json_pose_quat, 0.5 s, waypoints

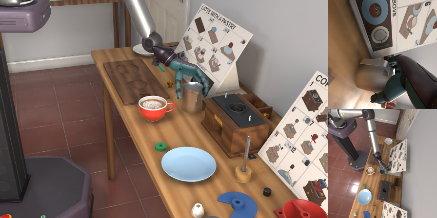R 678 -185 840, 15 -70 -70, 98 21 0, 82, tips 15 -1 125, 21 97 126, 4 94 126, -13 91 122, -28 91 108. Base. Camera 463 -1392 1488, 8 86 -50, 100 -8 3
{"arm": {"position": [0.678, -0.185, 0.840], "rotation": [0.304, 0.578, 0.716, -0.245], "gripper": 0.082, "thumb": [0.015, -0.001, 0.125], "index": [0.021, 0.097, 0.126], "middle": [0.004, 0.094, 0.126], "ring": [-0.013, 0.091, 0.122], "little": [-0.028, 0.091, 0.108]}, "base": [0.000, 0.000, 0.000]}

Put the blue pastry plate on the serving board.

{"arm": {"position": [0.678, -0.185, 0.841], "gripper": 0.096, "thumb": [0.016, -0.012, 0.123], "index": [0.021, 0.104, 0.125], "middle": [0.004, 0.104, 0.125], "ring": [-0.013, 0.105, 0.122], "little": [-0.028, 0.103, 0.103]}, "base": [0.000, -0.001, 0.000]}
